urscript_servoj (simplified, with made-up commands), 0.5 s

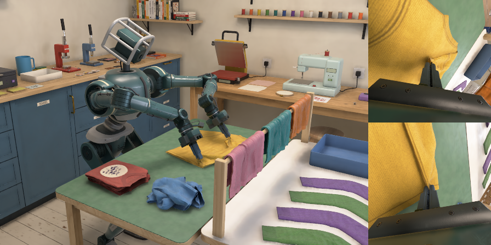R joints 107 28 -121 103 -119 64 8, 562 -134 815, 58 -11 -80, 79 -17 59, 2. L joints 90 38 -96 106 53 -81 -1, 553 166 824, 56 15 -82, 78 24 58, 2. Torso joints 254. Base. Camera 1361 -1491 1534, -51 79 -33, 84 55 0
right: servoj([1.8746, 0.4914, -2.1058, 1.7996, -2.0836, 1.1146, 0.1371])
right: rq_move(249)
left: servoj([1.5678, 0.6597, -1.6782, 1.8470, 0.9191, -1.4204, -0.0124])
left: rq_move(250)
set_torso([0.254])
set_base([0.000, 0.000, 0.0000])

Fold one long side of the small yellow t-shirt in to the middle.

right: servoj([1.8733, 0.4955, -2.1077, 1.8056, -2.0921, 1.1121, 0.1409])
right: rq_move(254)
left: servoj([1.5586, 0.6630, -1.6814, 1.8565, 0.8977, -1.4169, 0.0109])
left: rq_move(251)
